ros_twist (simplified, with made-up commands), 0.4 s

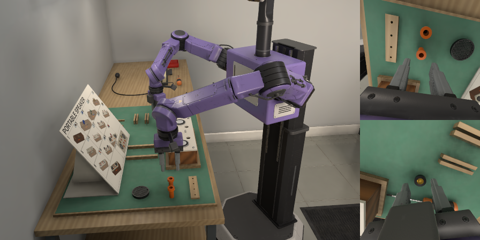R 458 -238 67, 0 0 -100, 17 -99 0, 44. L 574 225 96, -1 0 -100, 94 -34 0, 40. Base. Camera 871 1084 732, -33 -83 -45, -92 39 -4

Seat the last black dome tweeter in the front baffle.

right_twist: {linear: {x: 0.000, y: 0.000, z: 0.000}, angular: {x: 0.00, y: 0.00, z: 0.00}}
right_gripper: {position: 0.044}
left_twist: {linear: {x: 0.003, y: 0.005, z: -0.018}, angular: {x: 0.00, y: 0.00, z: 0.00}}
left_gripper: {position: 0.040}
cmd_vel: {linear: {x: 0.000, y: 0.000}, angular: {z: 0.000}}
